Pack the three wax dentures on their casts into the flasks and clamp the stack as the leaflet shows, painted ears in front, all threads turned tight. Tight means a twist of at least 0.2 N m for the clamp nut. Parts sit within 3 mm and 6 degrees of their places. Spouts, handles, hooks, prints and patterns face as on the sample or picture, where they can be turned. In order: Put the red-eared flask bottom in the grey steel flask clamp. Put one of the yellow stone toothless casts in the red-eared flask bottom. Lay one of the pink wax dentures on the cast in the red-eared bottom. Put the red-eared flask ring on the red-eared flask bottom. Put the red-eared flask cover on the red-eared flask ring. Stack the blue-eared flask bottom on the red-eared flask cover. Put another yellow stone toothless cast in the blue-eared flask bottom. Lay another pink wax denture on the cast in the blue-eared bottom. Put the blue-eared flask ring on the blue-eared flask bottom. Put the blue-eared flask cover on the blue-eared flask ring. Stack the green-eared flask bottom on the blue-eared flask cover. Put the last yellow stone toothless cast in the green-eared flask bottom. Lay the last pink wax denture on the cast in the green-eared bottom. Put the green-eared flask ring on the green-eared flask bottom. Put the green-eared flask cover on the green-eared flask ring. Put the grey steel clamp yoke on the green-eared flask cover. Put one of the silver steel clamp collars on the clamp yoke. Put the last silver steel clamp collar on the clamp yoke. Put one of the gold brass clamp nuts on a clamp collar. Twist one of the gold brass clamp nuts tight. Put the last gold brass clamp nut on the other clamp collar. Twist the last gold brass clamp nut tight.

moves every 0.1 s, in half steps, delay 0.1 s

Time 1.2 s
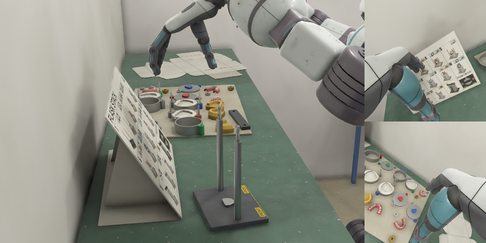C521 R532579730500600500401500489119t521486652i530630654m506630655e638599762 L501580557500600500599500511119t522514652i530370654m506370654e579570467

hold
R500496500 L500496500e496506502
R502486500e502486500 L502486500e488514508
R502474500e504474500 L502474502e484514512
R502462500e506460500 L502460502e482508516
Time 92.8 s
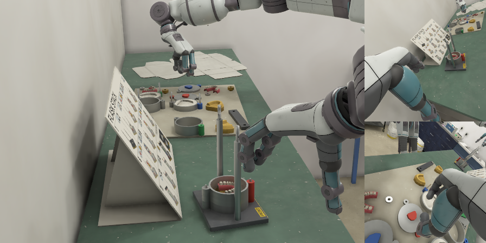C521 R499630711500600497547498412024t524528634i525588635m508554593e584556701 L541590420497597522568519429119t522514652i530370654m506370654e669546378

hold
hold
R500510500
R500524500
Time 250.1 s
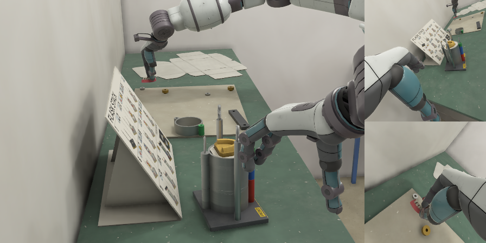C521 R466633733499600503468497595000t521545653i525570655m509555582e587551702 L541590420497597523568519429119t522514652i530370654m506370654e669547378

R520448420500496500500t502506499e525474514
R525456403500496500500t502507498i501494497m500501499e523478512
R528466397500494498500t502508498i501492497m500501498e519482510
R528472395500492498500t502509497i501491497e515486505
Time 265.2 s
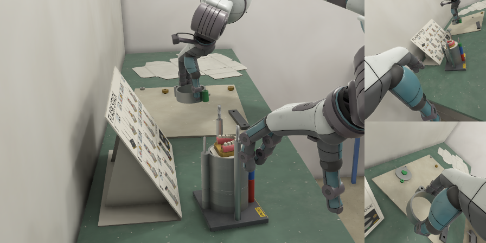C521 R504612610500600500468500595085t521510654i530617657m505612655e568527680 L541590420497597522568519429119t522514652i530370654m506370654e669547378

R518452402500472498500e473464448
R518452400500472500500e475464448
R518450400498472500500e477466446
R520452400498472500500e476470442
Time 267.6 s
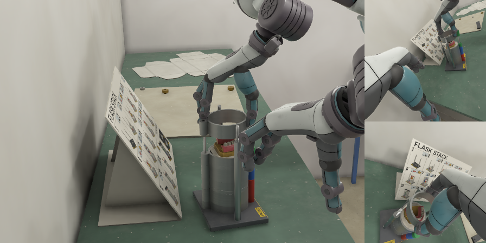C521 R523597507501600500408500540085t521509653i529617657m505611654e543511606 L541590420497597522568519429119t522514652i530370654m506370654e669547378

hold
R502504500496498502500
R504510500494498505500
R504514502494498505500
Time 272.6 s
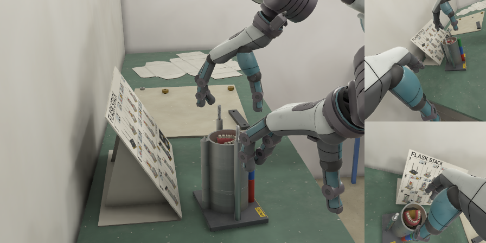C521 R523587507497600496408499539094t521494653i527622654m506594648e546506610 L541590420497597522568519429119t522514652i530370654m506370654e669547378

Ri497504499m502485468
hold
Rm500498493
hold
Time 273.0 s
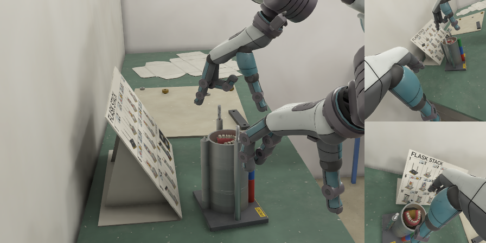C521 R523587507497600496408499539085t521486652i522628653m508555599e546506610 L541590420497597522568519429119t522514652i530370654m506370654e669547378

R496494504t500506502i500496501
R495486511t500510502i499493502
R487480531t500512501i499492501
R474480561500502500500t500510500i500492500
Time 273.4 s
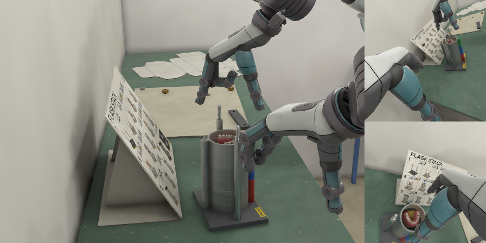C521 R523586508497600496408499539076t521492654i522622655m508554593e546506611 L541590420497597523568519429119t522514652i530370654m506370654e669547378

R462486586500504500500t500509499i500492499e514498585
R458496601500506500500t500509500i500492499e517502595
R456502605500508500500t500510500i500492500e519508595
R454508605500510498500t500509496i500491496e519516591
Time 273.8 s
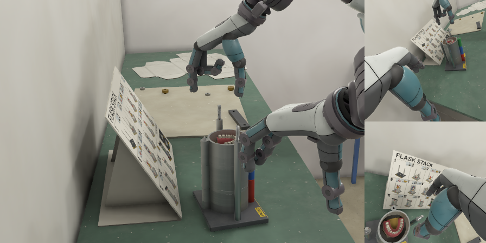C521 R516583524497600496409499541057t521505653i521611655m508554593e548506627 L541590420497597523568519429119t522514652i530370654m506370654e669547378

R454516603502512498500t501510489i501490490e520516584
R454520603502514500500t502510485i502490485e520522578
R456524603502514500500t502506488i503492485e521522574
R456528603502514498500t501506490i502492491e523522572
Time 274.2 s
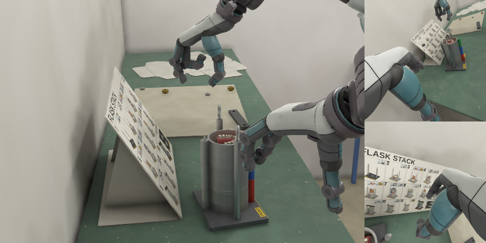C521 R506586546498600496412500548036t523519643i523596644m508554593e553510646 L541590420497597523568519429119t522514652i530370654m506370654e669547378

R456528601500514500500t501507494i501497496e525522566
R456534601502514500500t500504497i500497499
R457534599502514500500i500497500
R457534599502514500500e524530556
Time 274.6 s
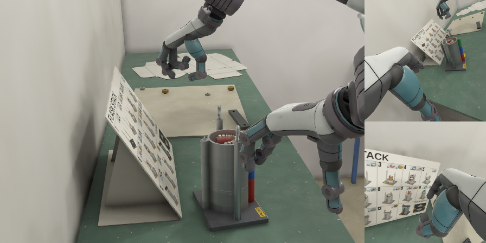C521 R497592568498600497418501557025t524527633i525589635m508554593e558515661 L541590420497597523568519429119t522514652i530370654m506370654e669547378

R457534599502512500500t500502500i500499500e525526552
R455534599502512500500i500498499m500500499e525524548
R455534599502514500500t500501500i500500499e525524546
R455534599502514500500t501501500i500501500e522526540
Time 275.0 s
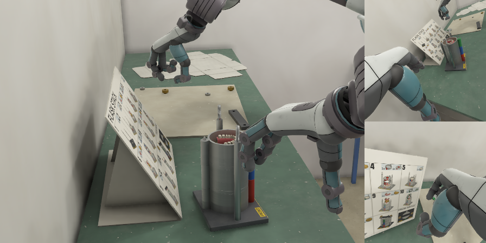C521 R488600589499600498424501564022t524528633i525587635m508554593e563521672 L541590420497597523568519429119t522514652i530370654m506370654e669547378

R458536601502514500500i500501501e522526538
R458534601502514500500e522526536
R455532599502514500500e519526532
R457534599502514500500e517528528
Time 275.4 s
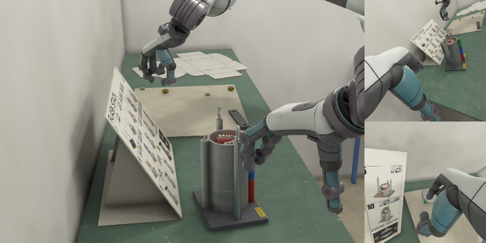C521 R479607611500600498431501572021t525529633i525587635m508554593e568527680 L541590420497597523568519429119t522514652i530370654m506370654e669547378

R457534599502512500500e514522523
R455536599502512500500e510522517
R455536599502512502500e510524517
R457542599502510502500e508526515
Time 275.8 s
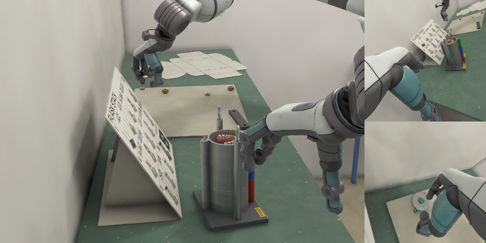C521 R469614632501600499438501578021t525529633i525587635m508554592e570532685 L541590420497597523568519429119t522514652i530370654m506370654e669547378

R461546590500506502500e503528512
R465552576500504502500e501528508
R479556552e494524503
R490546525e496522498
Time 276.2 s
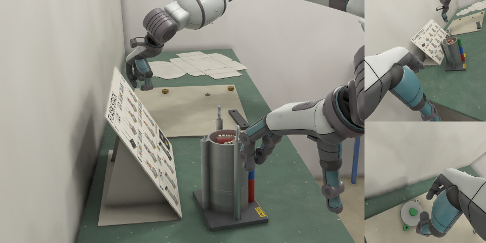C521 R461624651501600499442501582021t525529633i525587635m508554592e571538688 L541590420497597522568519429119t522514652i530370654m506370654e669547378

R496524504
R500512498
hold
hold
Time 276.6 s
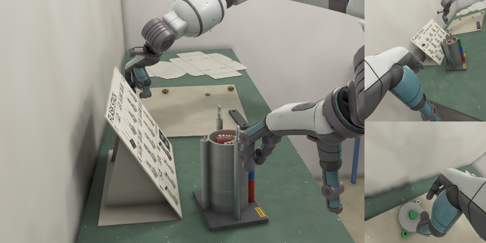C521 R460631654501600500442500582021t525529633i525587635m508554592e571541688 L541590420497597522568519429119t522514652i530370654m506370654e669547378

hold
R500510500
R500522500500502500500
R500546500
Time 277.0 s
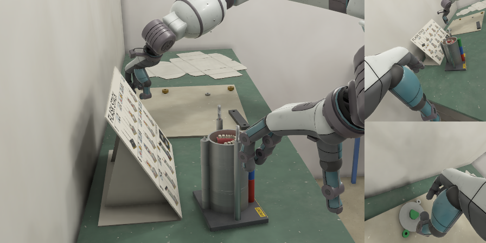C521 R460632654500600500442500582021t525529633i525587635m508554592e571541688 L541590420497597522568519429119t522514652i530370654m506370654e669547378

R500562498e487522491
R502572498e485526489
R500564498500500500500e487522489
R500546500e491518493
